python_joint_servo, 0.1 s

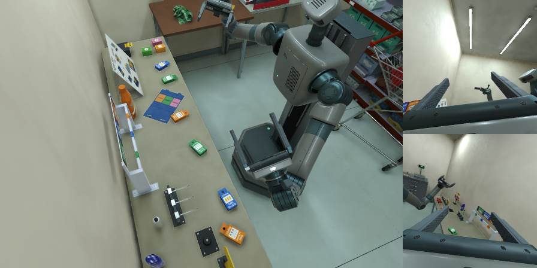R joints 10 61 44 135 -60 62 -18, 412 -310 474, 56 82 -7, 81 -54 22, 128. L joints 35 27 25 104 -47 75 -12, 525 327 486, 10 -86 50, -95 6 29, 128. Torso joints 609. Base. Camera 839 711 1093, -19 -55 -81, -94 34 0
right.servo_j([0.177, 1.066, 0.764, 2.365, -1.050, 1.086, -0.319])
right.gripper.move(0.128)
left.servo_j([0.615, 0.473, 0.434, 1.816, -0.814, 1.314, -0.215])
left.gripper.move(0.128)
torso.move(0.609)
base.move(0.000, 0.000, 0.000)

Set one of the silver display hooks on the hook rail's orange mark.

right.servo_j([0.177, 1.066, 0.765, 2.364, -1.049, 1.087, -0.319])
left.servo_j([0.597, 0.333, 0.463, 1.733, -0.788, 1.169, -0.210])
